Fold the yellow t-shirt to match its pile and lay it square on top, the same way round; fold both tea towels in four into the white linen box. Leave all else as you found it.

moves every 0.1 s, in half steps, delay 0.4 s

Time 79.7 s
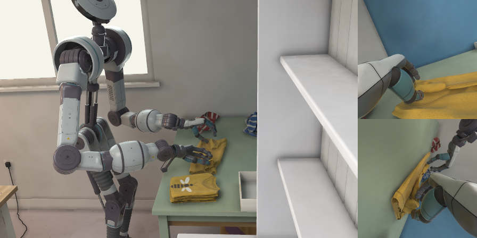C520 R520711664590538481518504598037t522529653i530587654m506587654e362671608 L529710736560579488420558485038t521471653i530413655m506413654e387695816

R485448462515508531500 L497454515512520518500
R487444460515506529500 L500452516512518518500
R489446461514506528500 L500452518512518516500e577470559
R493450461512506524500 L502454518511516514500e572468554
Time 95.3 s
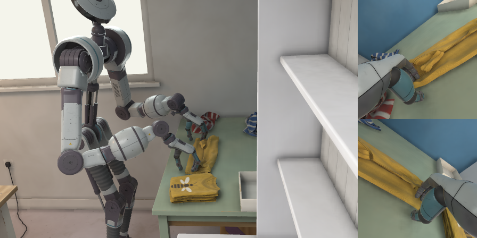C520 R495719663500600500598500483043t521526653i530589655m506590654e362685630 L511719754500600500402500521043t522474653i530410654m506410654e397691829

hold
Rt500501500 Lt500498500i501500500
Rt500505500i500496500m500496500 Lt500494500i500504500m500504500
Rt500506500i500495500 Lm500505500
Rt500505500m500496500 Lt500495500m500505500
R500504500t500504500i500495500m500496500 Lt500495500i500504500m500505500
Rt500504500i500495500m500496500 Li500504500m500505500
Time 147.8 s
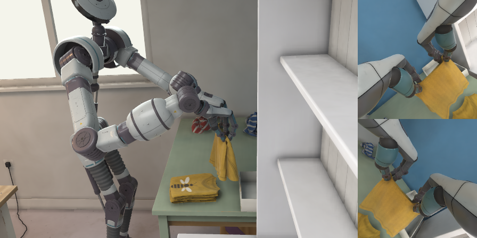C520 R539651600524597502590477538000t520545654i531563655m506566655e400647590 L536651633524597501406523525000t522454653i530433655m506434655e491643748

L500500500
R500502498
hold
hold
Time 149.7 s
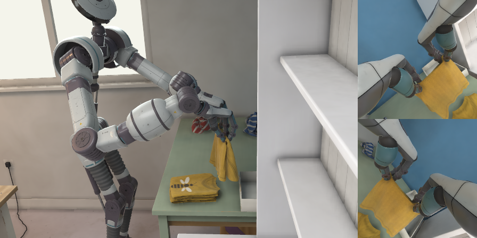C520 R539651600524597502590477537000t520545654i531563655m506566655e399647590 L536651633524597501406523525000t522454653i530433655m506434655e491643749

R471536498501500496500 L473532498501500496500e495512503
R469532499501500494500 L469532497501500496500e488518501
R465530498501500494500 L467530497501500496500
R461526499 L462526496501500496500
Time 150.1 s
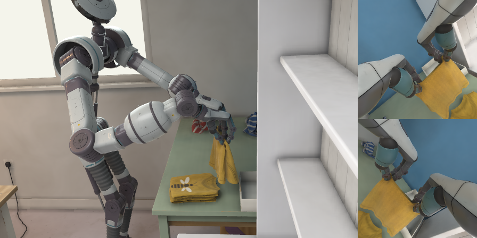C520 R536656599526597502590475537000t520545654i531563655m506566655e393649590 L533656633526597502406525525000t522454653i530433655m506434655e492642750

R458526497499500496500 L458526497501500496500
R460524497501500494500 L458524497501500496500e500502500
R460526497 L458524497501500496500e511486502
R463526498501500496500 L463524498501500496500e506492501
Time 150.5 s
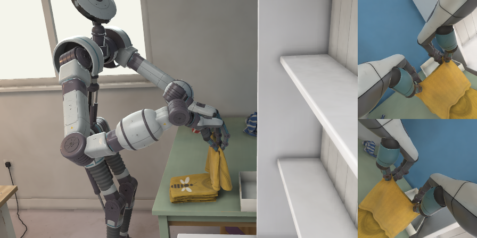C520 R529662599530596502589472536000t520545654i531563655m506566655e382652591 L527662633529596502407527525000t522454653i530433655m506434655e489646751

R463528498501500494500 L463526498501500494500e495504497
R460530497501498494500 L461530499501500494500e499500496
R462528496501498494500 L460528497501500494500e508486492
R464530496501500494500 L464528496501500496500e510478490
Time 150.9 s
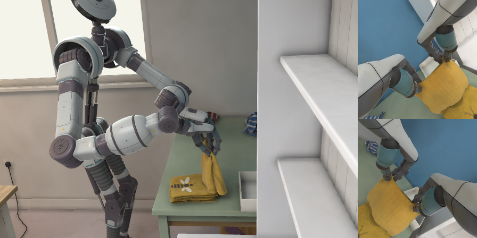C520 R521668598533595502588469536000t520545654i531563655m506566655e371654591 L518667632533595503408531525000t522454653i530433655m506434655e490645750

R463532498501500496500 L465532498501500496500e500492490
R465530498501500494500 L465528498501500494500e492506490
R465532498501500494500 L463532498501500496500e485516489
R463534498501500494500 L463532498501500496500
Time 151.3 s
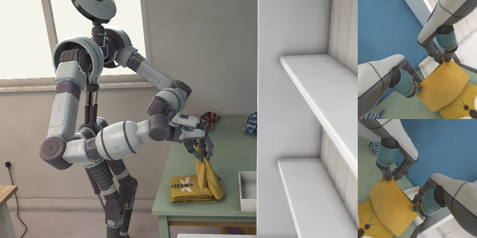C520 R513673598537593502586465537000t520545654i531563655m506566655e360656593 L511673631537593503410535525000t522454653i530433655m506434655e490644749

R465528498501500494500 L465528498501500494500
R465532498501500494500 L465532498502500491500
R465532498501500494500 L465532498502500491500e471532490
R467532497501500494500 L467532497501500494500e460546495
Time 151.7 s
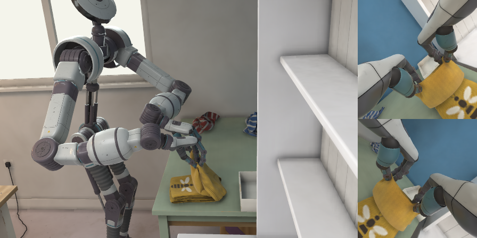C520 R505680597541591503584461536000t520545654i531563655m506566655e350658597 L503680631541591503411539525000t522454653i530433655m506433655e488646747

R469530499501500494500 L467532499501500494500e453554500
R473526498501500494500 L473526500501500494500e455548502
R479522499501500494500 L477522499501500494500e461540501
R483518498 L484518500e471528500
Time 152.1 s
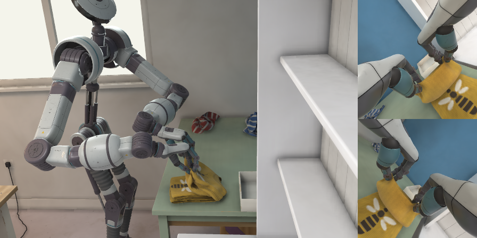C520 R498687597546589503582456536000t520545654i531563655m506566655e341660601 L496686630546589504414543526000t522454653i530433655m506433655e482653746

Le484516500
L498502500
R500500500
hold
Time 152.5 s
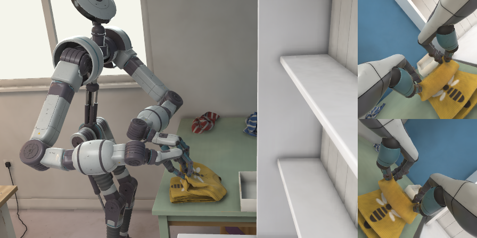C520 R493692597550587503580452536000t520545654i531563655m506566655e336663606 L491692630549587504415546526000t522454653i530433655m506433655e474661746

hold
L500500500500500498500
hold
R500502500 L498502500
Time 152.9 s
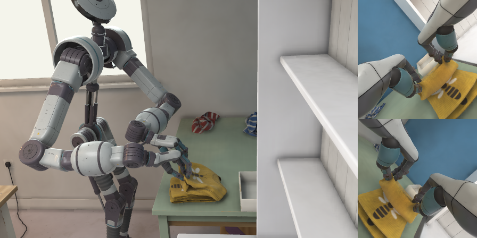C520 R492693597550587503580453536000t520545654i531563655m506566655e335663606 L490692630549587504416547526000t522454653i530433655m506433655e473662746

R494506499500500498500 L494508499
R487512499 L487514497500500498500
R481518498499498496500 L481518496499500496500
R479518497501498496500 L479518497499498496500e471524498
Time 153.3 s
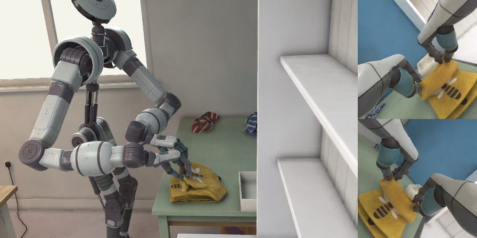C520 R492693597550587503580453536000t520545654i531563655m506566655e335663606 L490693630550586504416548526000t522454653i530433655m506433655e473662746

R477522499501500496500 L479522499499498496500e457536501
R477522499501500496500 L477522497499500494500e449542503
R477522497499500496500 L477522497e453536502
R477520497499500496500 L475522497501500494500e461528501
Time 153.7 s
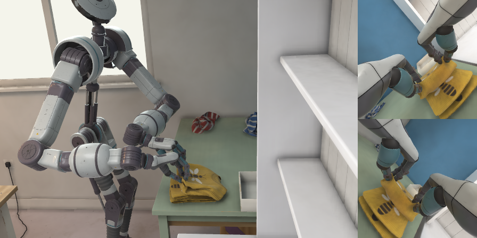C520 R489696596552585503579451536000t520545654i531563655m506566655e332664609 L487696630552586503417549525000t522454653i530433655m506433655e469665745

R477520497501500496500 L475520497501500494500e459526499
R475520497 L475520497e455528502
R477518497502500498500 L479518497499500496500e467520501
R481514498499500496500 L483514498
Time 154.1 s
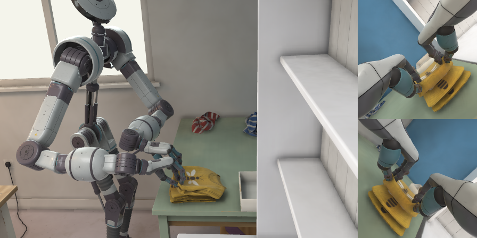C520 R484700596555584503577448536000t520545654i531563655m506566655e328667614 L482700629554584503418552525000t522454653i530433655m506433655e460672746

R485512499 L485512499501500496500
R489510498 L489508498
L494506499
hold
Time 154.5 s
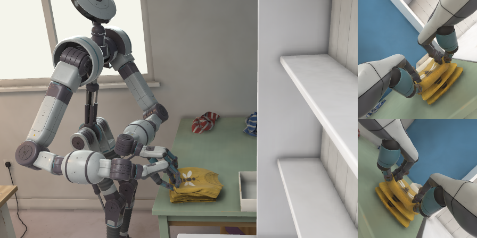C520 R479704595557582504576446536000t520545654i531563655m506566655e324669619 L477704628556582503420554525000t522454653i530433655m506433655e453677745

hold
hold
hold
hold
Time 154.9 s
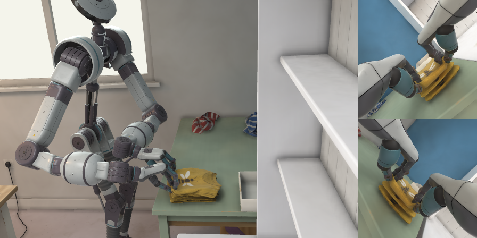C520 R478705595557582504576446536000t520545654i531563655m506566655e324669620 L476705628558582504420555525000t522454653i530433655m506433655e452677745

R500498500 L500498498
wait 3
R500504500502500498500t505532487i497479491 L498504500t503470487i499519491m501509495
R498508500t504520492i498491495m500498497 L496506501t501482493i499509495m500502497
Rt502500498i499510500m500510499 L496506501t500502498i499493499m500490499
R498502498t502488499i499518499m500513499 Lt499513500i498485500m500486500
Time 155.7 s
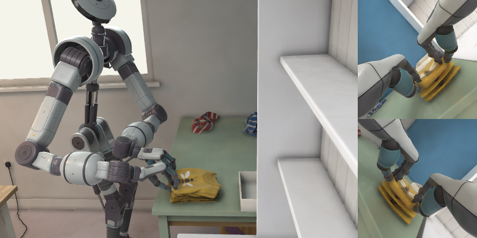C520 R478705595557582504576446536000t520545654i531563655m506566655e323669620 L476705628558582504420555525000t522454653i530433655m506433655e452677745

Rt502485500i499518499m500516500 Lt499516501i499485501m500486501
R500502500t501487501i500514499m500510501 Li500489501
Rt500495501i500505500 Lt500505500i500497500m500497500
R498496498t500500501i500500501m500500501 L498496500t500501500
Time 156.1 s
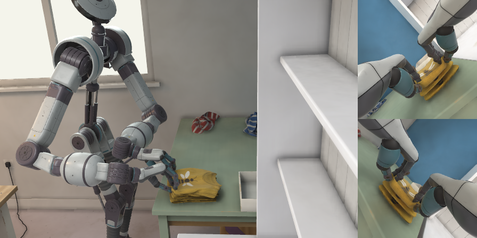C520 R478706595558582504575445536004t520546652i530569655m506572654e324670622 L475706628558582504420555525005t522454652i530429654m506427654e451677745

R481478496499500504500t500501500 L480480502499500504500
R465460491498500509500 L466460504500500508500
R473448488499500513500 L473446506499502513500t500499500e503496497
R491448488500500516500 L492446508500500516500e513494501
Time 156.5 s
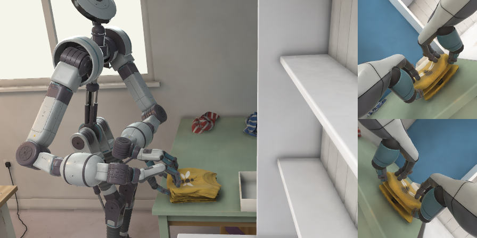C520 R477706595558582504575445536032t521531653i530585654m506584654e323670622 L475706628558582504420555525031t521468653i530416655m506416655e451677745

R510446488500500516500 L511446512500500518500e515494503
R514448489500500516500 L516448515500500518500e513494505
R516448488500500516500 L517448519500500516500e518492506
R514448491498500517500 L513448520499500515500e532482505
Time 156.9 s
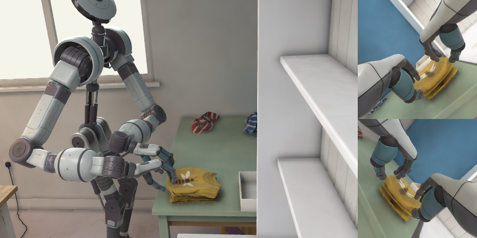C520 R472698593552585503579450536030t521533653i530584655m506583655e318660613 L470697629552585502417550526031t521468653i530416655m506417654e452677745

R517452492498500517500 L513450522499498515500e546474504
R523452493500500516500 L520450524500498516500e552466505
R529456493500502516500 L524456525500496516500e553464509
R532458495499504515500 L530458526499496515500e556462510
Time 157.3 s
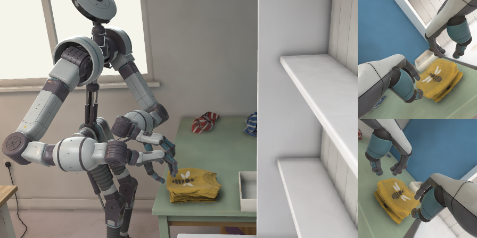C520 R475687591541591503584461536030t521533653i530584655m506583655e322648599 L472687632540591502411539525030t521467653i530416655m506417654e456675746

R534462496501504512500 L533462527499496515500e554462514
R536466498501504512500 L535464527499496513500e549466518
R540468497499504513500 L537468529499496513500e529482520
R540474497499504513500 L539474528499496513500e505504521
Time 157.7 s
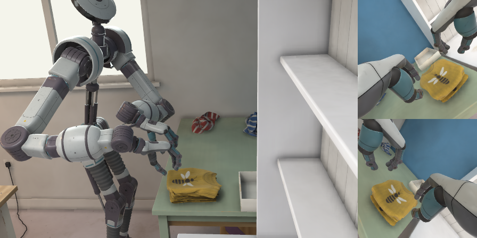C520 R479677589530595502589471536030t521533653i530584655m506583655e330638588 L476677637530595502407529523030t521467653i530416655m506417654e468668748

R536478498500504510500 L539480526498496511500e494514518
R533480499500504508500 L534482523498496509500e497510515
R527486500499502506500 L527486521499498506500e501504514
R522488499501502504500 L522488516499498504500e504500509
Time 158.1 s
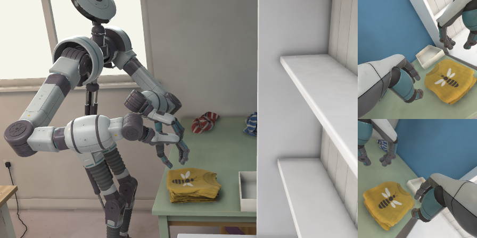C520 R487670589521598501592480533030t521533653i530584655m506583655e341629580 L483670643521598501404520521030t521467653i530416655m506417654e474664752

R514494499 L512494508
R504500501
hold
hold
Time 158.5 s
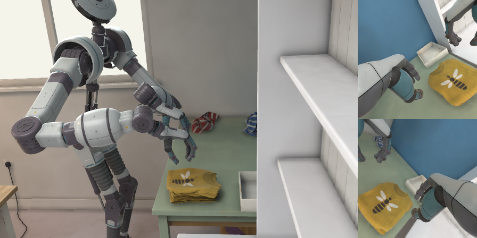C520 R493666589515599501594486531030t521533653i530584655m506583655e349627577 L489666648515599501403515518030t521467653i530416655m506417654e474665756

L504510507500508498500t500502500i500498500m500498500
L509518514497516495500t500506500i500495500m500495500
L515526521494522493500t500509500i500492500m500492500
L515526523492528492500t500509500i500491500m500491500
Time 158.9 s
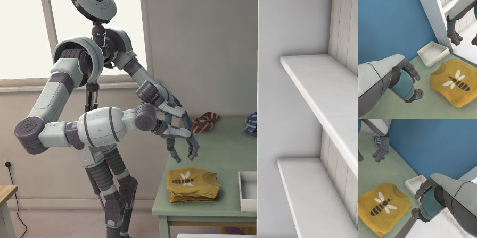C520 R494666589515599501594486530030t521533653i530584655m506583655e350628577 L490666648514599500403514518030t521467653i530416655m506417654e474665756

L515530523492530490500i500494500
L513532522492530490500e515498593
L515532519492530492500
L517532519492532492500
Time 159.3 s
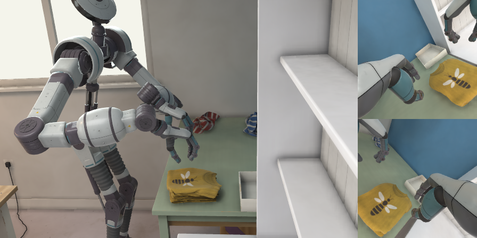C520 R494666589515599501594486530030t521533653i530584655m506583655e350628577 L493670651518598496406518529043t521474653i530410655m506410654e476667768

L514534515492532490500
L515532513492530490500
L514532509490530492500
L513532505490532492500e508482572
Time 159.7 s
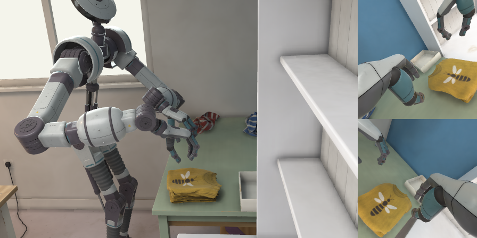C520 R494666589515599501594485530030t521533653i530584655m506583655e350628577 L496676655524596487416527548052t521478653i530406655m506406654e479666786

L513534503488532492500e507480566
L516532500486530493500e504482563
L515534501485530495500
L515532501485530495500
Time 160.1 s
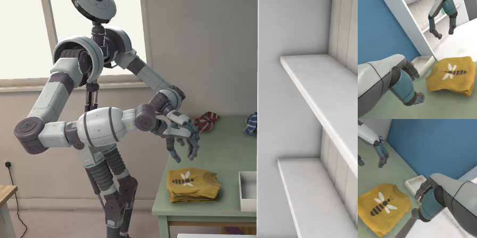C520 R494666589515599501594486530030t521533653i530584655m506583655e350628577 L499683657526594476431535563052t521478653i530406655m506405654e481664802

L516532500486530493500
L518532500486530493500
L518532498485532495500
L518532498485530495500
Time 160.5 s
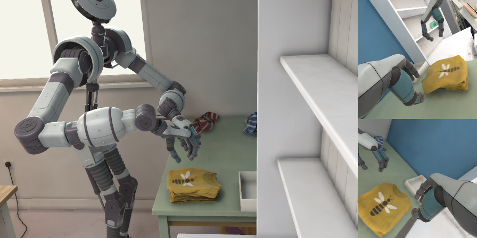C520 R494666589515599501594486530030t521533653i530584655m506583655e350628577 L502689657525590463448545573052t521478653i530406655m506405654e481660813

L516530500487528495500
L515528501489524496500
L514520499491520496500
L508516498493514497500
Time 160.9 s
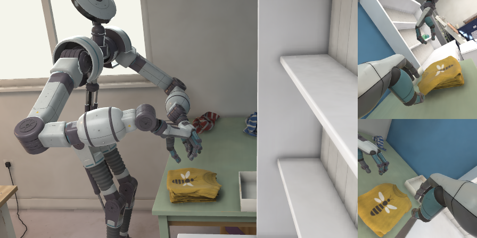C520 R494666589515599501594486530030t521533653i530584655m506583655e350628577 L505695656520584450467554578052t521478653i530406655m506405654e483656819

L504508499496508499500
hold
hold
hold
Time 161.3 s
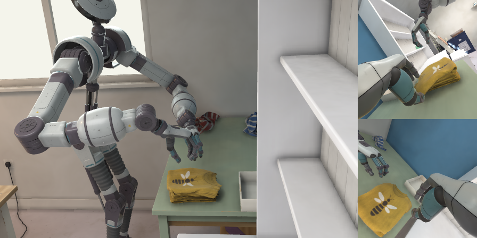C520 R494666589515599501594486530030t521533653i530584655m506583655e350628577 L508700656514580441482560578052t521478653i530406655m506405654e485653820

L502502500
L502506498
L501508496
L501510494
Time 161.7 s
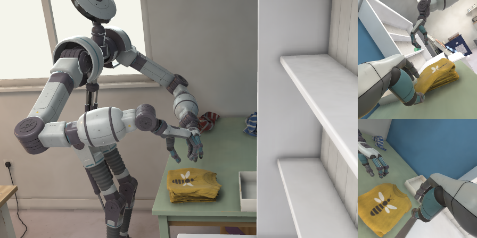C520 R494666589515599501594486530030t521533653i530584655m506583655e350628577 L508701656513579440484562577052t521478653i530406655m506405654e486653820

L501510494
L501512496
L501512496
L501510496
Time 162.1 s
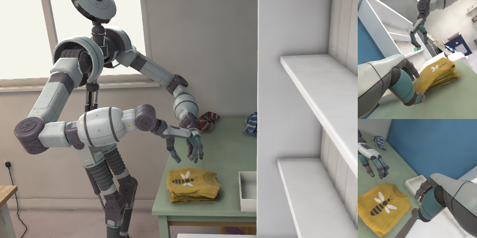C520 R494666589515599501594486530030t521533653i530584655m506583655e350628577 L508702655513579440484561577052t521478653i530406655m506405654e485654819

L501510494
L501510494
L501510494
L503510493
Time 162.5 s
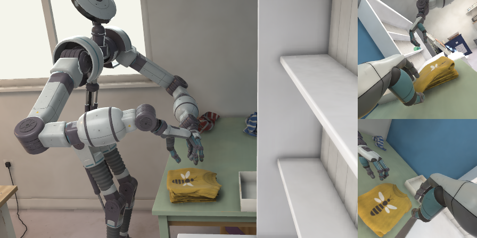C520 R494666589515599501594486530030t521533653i530584655m506583655e350628577 L508705654513579440484561577052t521478653i530406655m506405654e484655817

L502508491
L500508492
L501508494
L503510493
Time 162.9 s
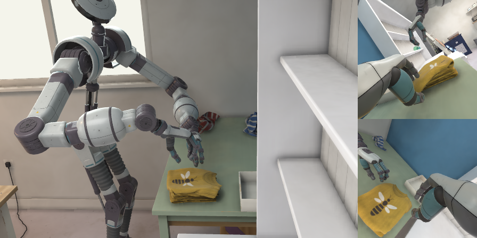C520 R494666589515599501594486530030t521533653i530584655m506583655e350628577 L509707652513579440484561577052t521478653i530406655m506405654e484656816

L502508491
L502508489
L502508489
L500508492
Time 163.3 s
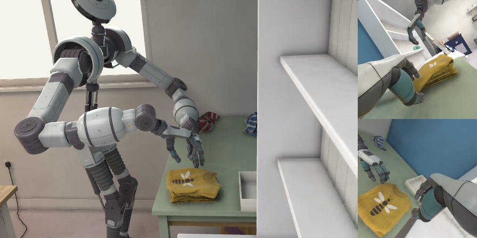C520 R494666589515599501594486530030t521533653i530584655m506583655e350628577 L509709651513579440484561577052t521478653i530406655m506405654e483658814

L500506492
L500506492
L502506489
L502506489
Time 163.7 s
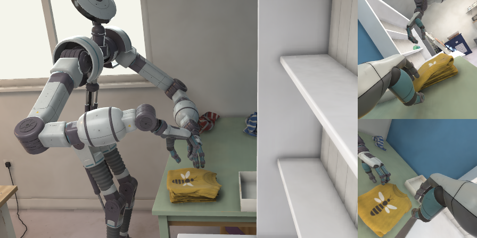C520 R494666589515599501594486530030t521533653i530584655m506583655e350628577 L509710649513579440484561577052t521478653i530406655m506405654e483659811

L502506489
L502506489
L500504490
L500504490
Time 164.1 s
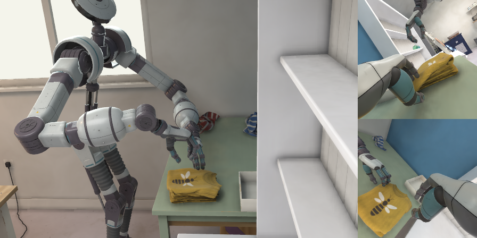C520 R494666589515599501594486530030t521533653i530584655m506583655e350628577 L510712647513579440484561577052t521478653i530406655m506405654e483660809

L502504489
L502504489
L502504489
L501504487
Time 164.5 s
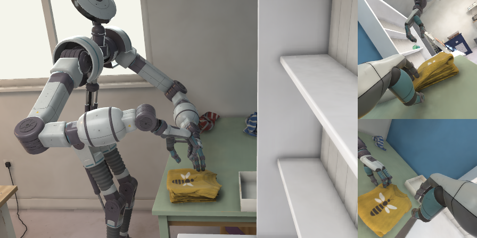C520 R494666589515599501594486530030t521533653i530584655m506583655e350628577 L510712645513579440484562577052t521478653i530406655m506405654e483660807

hold
hold
hold
hold
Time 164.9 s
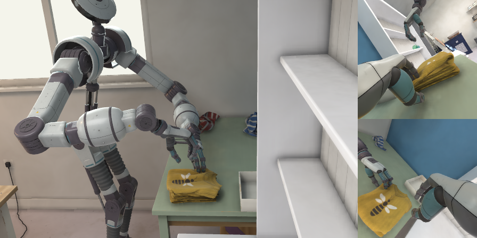C520 R494666589515599501594486530030t521533653i530584655m506583655e350628577 L510713642513579440484562577052t521478653i530406655m506406654e483661804

Lt500496500i500502500m500502500
Lt500493500i500505500m500505500
hold
Lt500496500i500505500m500505500
L500502500t500496500i500505500m500505500
Li500505500m500505500
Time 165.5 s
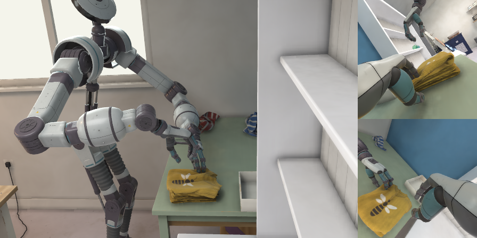C520 R494666589515599501594486530030t521533653i530584655m506583655e350628577 L510713642513579440484562577049t521476653i530407655m506406654e483661804

Lt500496500i500506500m500506500
Lt500496500i500506500m500506500
Lt500496500i500507499m500507499
Lt500496500i500508499m500502499
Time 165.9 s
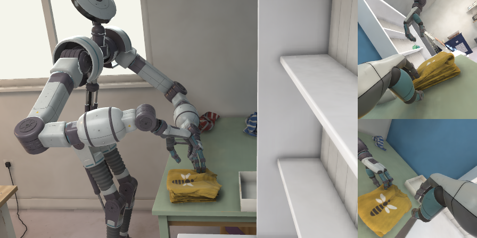C520 R494666589515599501594486530030t521533653i530584655m506583655e350628577 L510713642513579440484562577039t521470653i530411655m506411655e483661804

Lt500496500i500508499
Lt500496500i500502500
Lt500496500
Lt500496500i500501499
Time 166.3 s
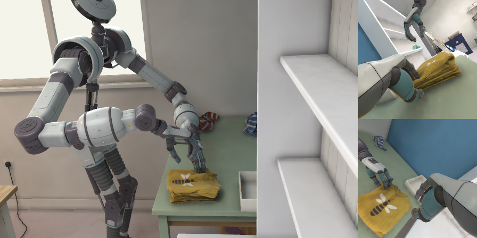C520 R494666589515599501594486530030t521533653i530584655m506583655e350628577 L510713642513578439484562577031t522465653i530415655m505414656e483661804

Lt500496500
Lt500496500
Lt500496500
Lt499496500i500502500
Lt499496500
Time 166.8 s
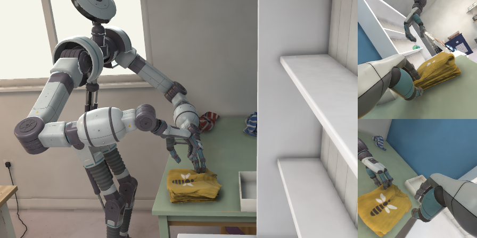C520 R494666589515599501594486530030t521533653i530584655m506583655e350628577 L510713642513578439484562577025t522459653i530415655m505413655e483661804

Lt500496500
Lt500496500
Lt500496500
Lt500496500
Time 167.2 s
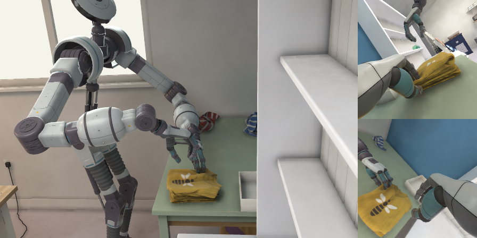C520 R494666589515599501594486530030t521533653i530584655m506583655e350628577 L510713642513579439484562577021t521454653i530415655m505413655e483661804

Lt500496500
Lt500495500
Lt501492497i500508498m500505498
Lt502482492i500515496m501508497
